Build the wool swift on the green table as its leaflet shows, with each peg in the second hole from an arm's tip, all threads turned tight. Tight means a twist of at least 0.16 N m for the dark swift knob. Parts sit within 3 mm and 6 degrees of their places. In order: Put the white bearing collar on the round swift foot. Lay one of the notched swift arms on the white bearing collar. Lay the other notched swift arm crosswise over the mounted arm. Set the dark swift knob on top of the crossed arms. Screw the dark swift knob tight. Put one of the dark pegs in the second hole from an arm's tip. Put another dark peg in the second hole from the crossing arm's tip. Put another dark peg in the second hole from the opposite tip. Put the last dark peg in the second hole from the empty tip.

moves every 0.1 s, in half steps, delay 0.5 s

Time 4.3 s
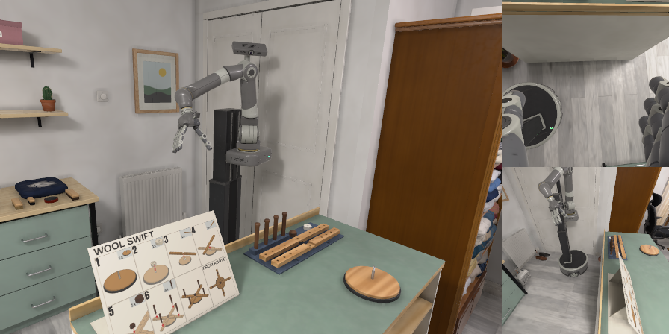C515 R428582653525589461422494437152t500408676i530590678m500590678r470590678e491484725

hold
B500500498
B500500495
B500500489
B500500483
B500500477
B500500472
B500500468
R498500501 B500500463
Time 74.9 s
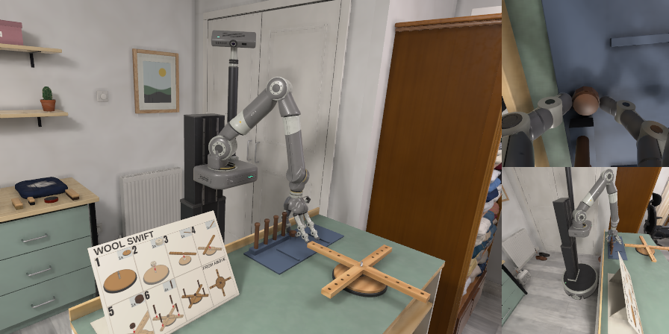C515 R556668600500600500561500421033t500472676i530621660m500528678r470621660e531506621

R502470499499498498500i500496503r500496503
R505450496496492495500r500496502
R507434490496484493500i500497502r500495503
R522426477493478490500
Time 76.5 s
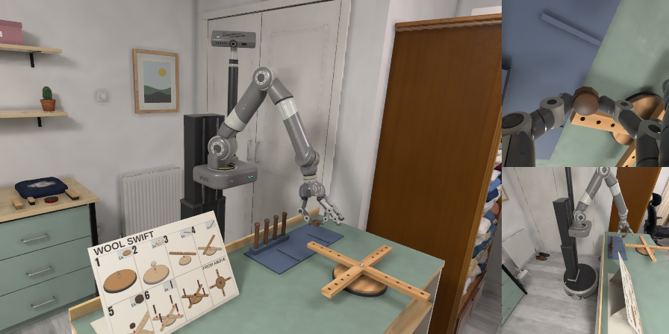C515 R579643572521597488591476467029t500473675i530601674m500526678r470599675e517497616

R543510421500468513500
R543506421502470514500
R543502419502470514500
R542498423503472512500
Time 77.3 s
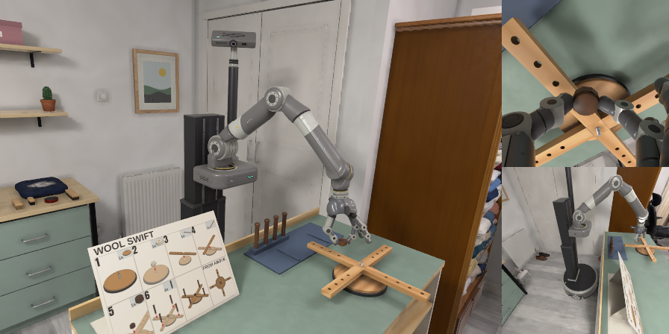C515 R599647538510599492598492519029t500473675i530595676m500526678r470595676e530519593

R520492467503492503500
R509502483
R505514494
R502516499
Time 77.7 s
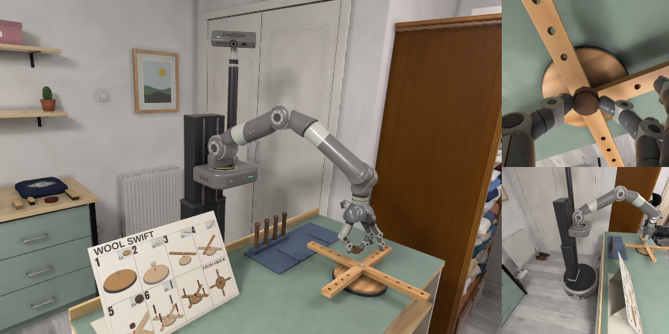C515 R607645523502600498593499536029t500473675i530595676m500526678r470595676e536537582

hold
hold
R500498500500498500500
hold
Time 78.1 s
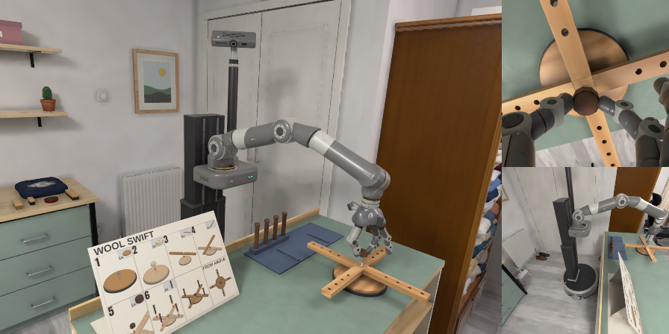C515 R610646518500600500592500539029t500473675i530595676m500526678r470595676e538546579

hold
R499506498
R496512495
R496516495
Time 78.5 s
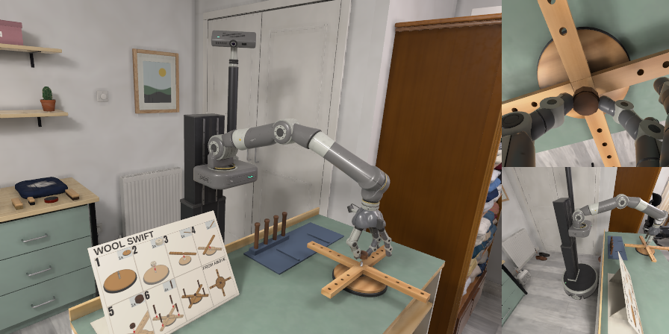C515 R610646518500600500592500540029t500473675i530595676m500526678r470595676e538547579

R499516498
R501514502
R501514502
R500512500
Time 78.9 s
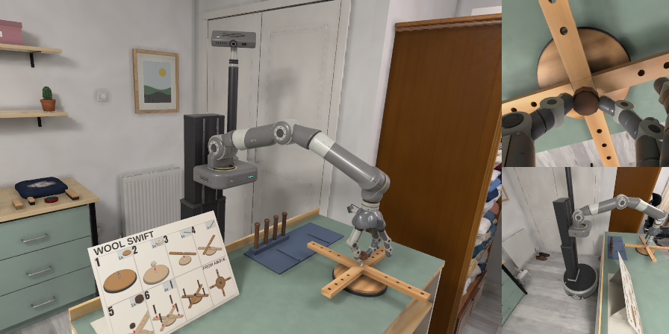C515 R610648518500600500592500540029t500473675i530595676m500526678r470595676e538547579

R499510498
hold
hold
hold
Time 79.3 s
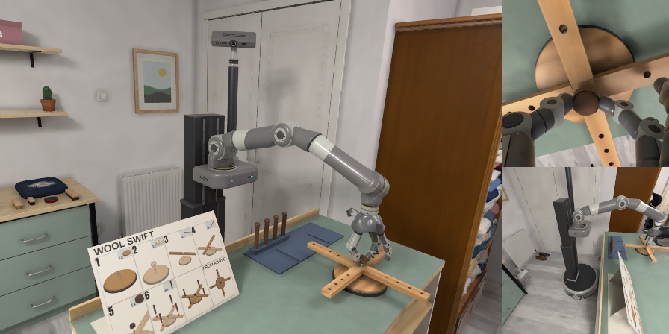C515 R609651517500600500592500540029t500473675i530595676m500526678r470595676e538550578

R500500500500528500500
R498502501500558500500
R499502502500578500500
R501502502500594500500
R501502502500602500500
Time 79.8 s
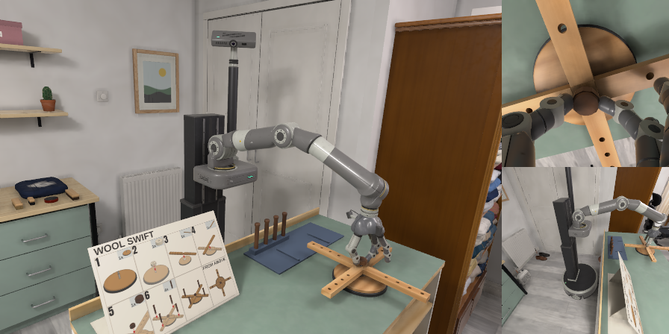C515 R609653517500600500592500540029t500473675i530595676m500526677r470595676e538550578

R501500502500604500500
R501502502500602500500
R501502502500602500500
R501502502500602500500e520510517
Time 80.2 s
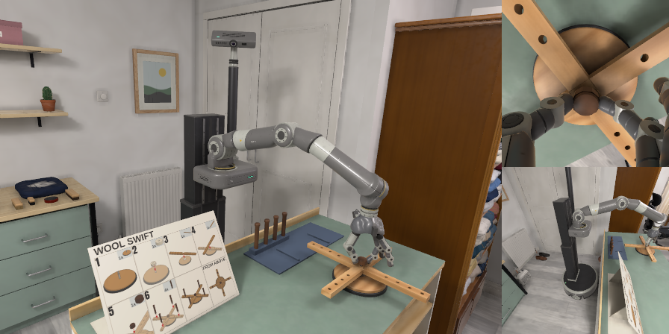C515 R609653517500600500600500493029t500473675i530595676m500526677r470595676e540550580

R502502501500602500500
R502502501500602500500
R502502501500602500500
R502502501500602500500
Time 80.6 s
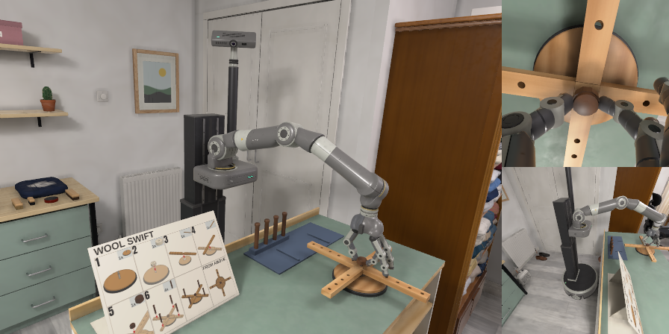C515 R609653518500600500564500423029t500473675i530595676m500526677r470595676e543551584

R502502499499602498500
R502502499499602498500
R502502499500602500500
R504502499500602500500
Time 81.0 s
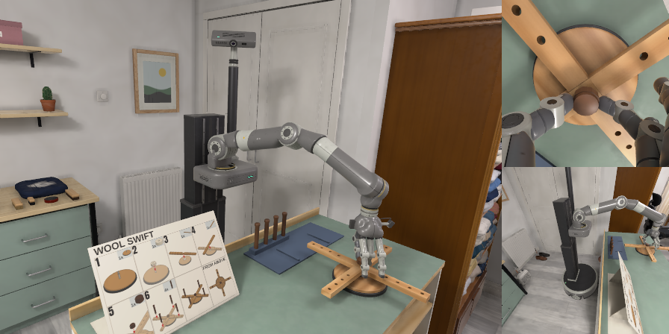C515 R609653518500600500489500401029t500473675i530595676m500526677r470595676e546553587

R502502499500602500500
R502502499500602500500
R501502498500604500500
R501502498499604498500
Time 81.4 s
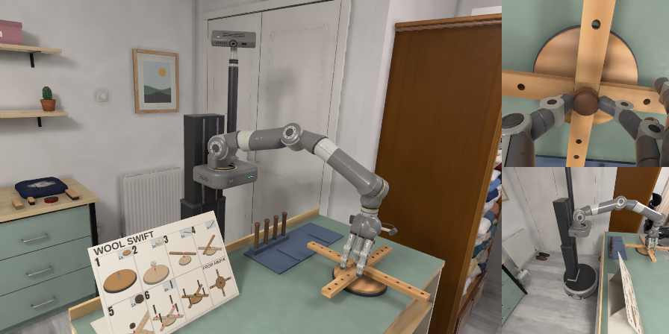C515 R609653518500600500421500439029t500473675i530595676m500526677r470595676e549555590

R501502498499596498500t500514495m500478492
R499502498500568500500t500505499m500492498
R499502498500534500500t500499500m500501500
R500502500500488500500t500498500m500502500
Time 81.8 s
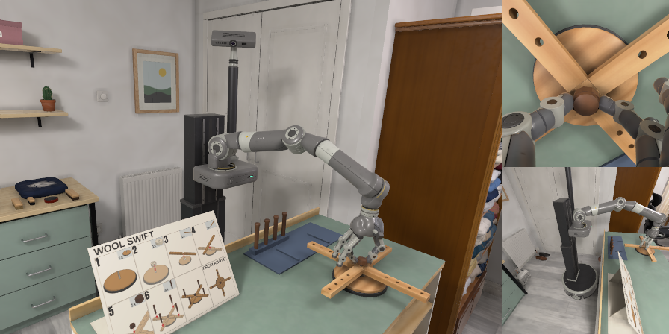C515 R610653518500600500400500505029t500473675i530595676m500526677r470595676e550557592

R500502500500450500500t500496500m500502500
R500500500500422500500t500496500m500503500
R500498500500406500500t500495500i500514493m500503500r500514493e494492495
R501498502500400500500i500520489m500503500r500517491
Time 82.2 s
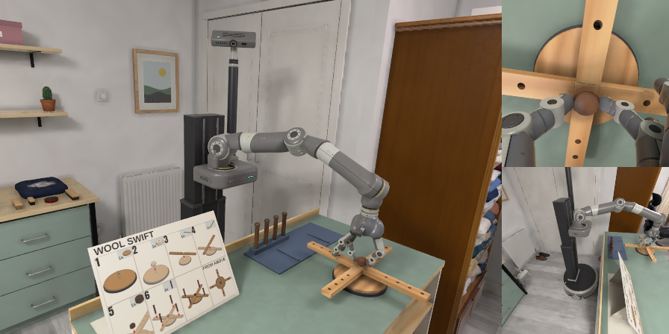C515 R610653517500600500428500569030t500473676i530595676m500527678r470595676e552560594

R501500502500396500500i500522487m500501500r500517490
R500498500500396500500i500516489r500516489
R498498501500396500500i500511491r500514490
R499500502500396500500r500510492
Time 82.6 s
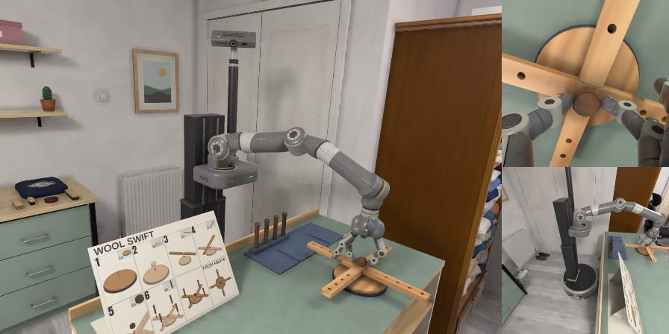C515 R610653518500600500405500532038t500469676i530595676m500531678r470595676e551558593

R499500502502396499500i500504496
R500500500502396499500i500505496r500502498
R499500498500396500500r500504496
R498500501500396500500
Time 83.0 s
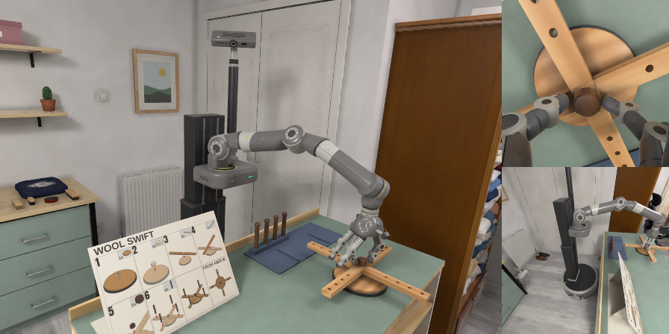C515 R610653518500600500411500454043t500466676i530619662m500532678r470617663e549555590

R498498501500396500500i500501499
R500498500500396500500r500503497
R498500501500398500500
R498500501500400500500
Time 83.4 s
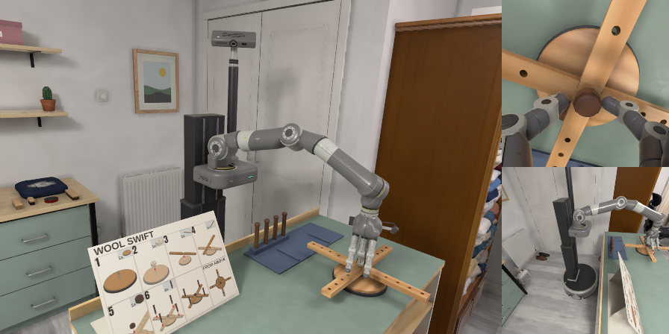C515 R610653518500600500473500404043t500466676i530623659m500532678r470621660e546553587

R499500498500400500500
R501500498500400500500r500503497
R499500498500402500500
R500500500500402500500
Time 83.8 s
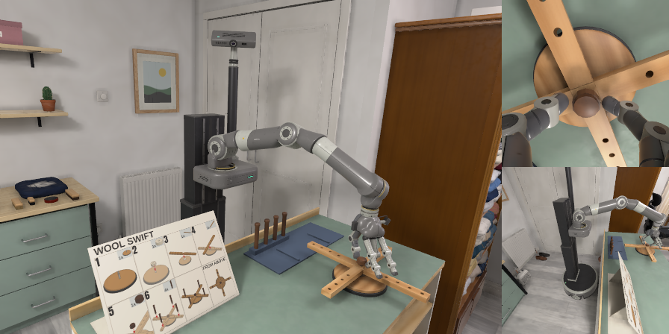C515 R610653518500600500552500415043t500466676i530625657m500532678r470621660e543551584

R500498500500402500500t500501500r500505496
R500500500500418500500t500505500m500495500
R499500498498442501500
R500500500498466501500t500505500m500495500
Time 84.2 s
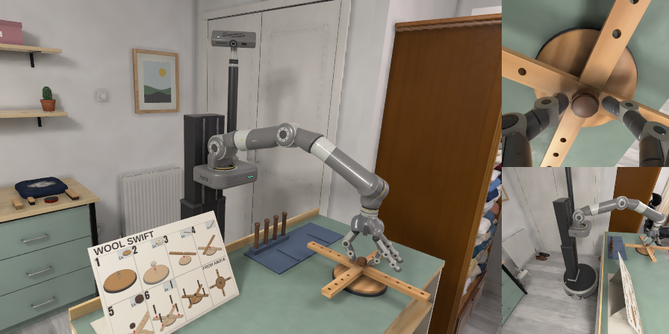C515 R610653518500600500597500477043t500466676i530625657m500532678r470620661e540551580

Rt500505500m500495500
Rt500499500m500495500
Rt500499500m500495500
Rt500506498i500498501m500493498r500501499
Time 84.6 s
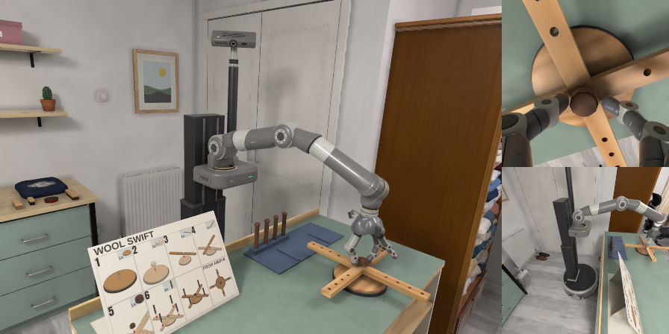C515 R610653518500600500590500543039t500468676i530625657m500530678r470622659e538550578

Rt500514496i500495505m500484494r500498502
R499500498501506502500t500522493i500493506m500474489r500494505
R500500500500530500500t500521493i500492506m500473489r500491507
R500500500500558500500t500521493i500492506m500472488r500491507
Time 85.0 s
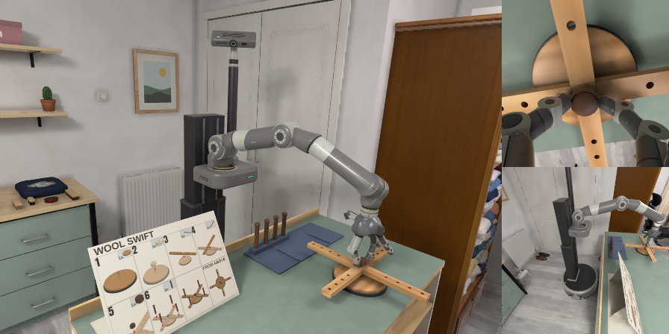C515 R610653518500600500585500552033t500469676i530625657m500526678r470623659e538550578

R502500499500580500500i500492506r500494505
R502500499500594500500i500492505r500497502
R502500499500600500500t500520493i500492505
R502500499500600500500i500492505r500498501e516506518
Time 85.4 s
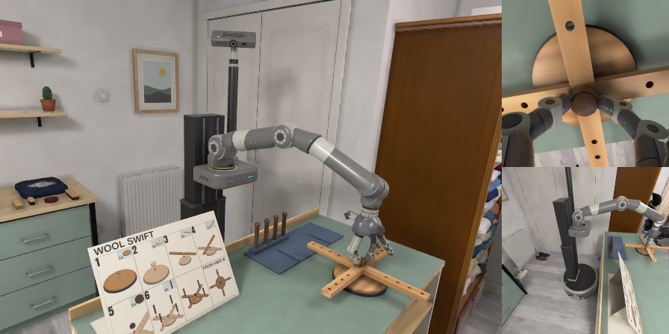C515 R610653518500600500588500547029t500471676i530620661m500524678r470618663e539551578

R502500499499602498500i500492505r500497502
R502500499499602498500i500492505r500497502
R501500498500600500500i500493503r500496502
R501500498500600500500r500498501
